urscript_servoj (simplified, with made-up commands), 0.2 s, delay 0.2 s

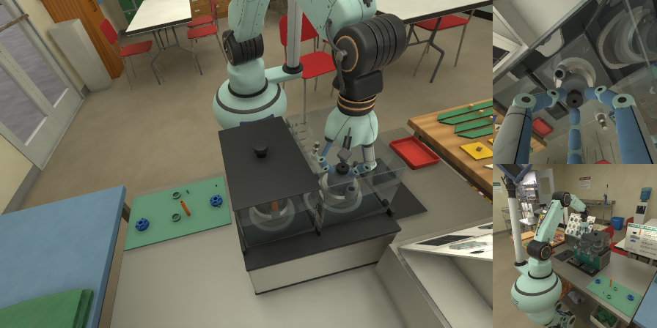R joints -10 28 82 -2 62 166, 540 96 1013, 0 0 -100, -91 -41 0, 34, tips 0 -25 146, 22 13 146, -21 12 146. Torso joints 269. Base. Camera 868 -132 1418, -71 5 -70, 21 97 -15
servoj([-0.1763, 0.4921, 1.4245, -0.0300, 1.0836, 2.9026])
rq_move(193)
set_thumb([0.000, -0.025, 0.146])
set_index([0.022, 0.013, 0.146])
set_middle([-0.021, 0.012, 0.146])
set_torso([0.269])
set_base([0.000, 0.000, 0.0000])

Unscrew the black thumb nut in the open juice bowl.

servoj([-0.1768, 0.4923, 1.4244, -0.0310, 1.0838, 2.8992])
rq_move(208)
set_thumb([0.000, -0.021, 0.146])
set_index([0.018, 0.011, 0.146])
set_middle([-0.018, 0.010, 0.146])
set_base([0.000, 0.000, -0.0002])
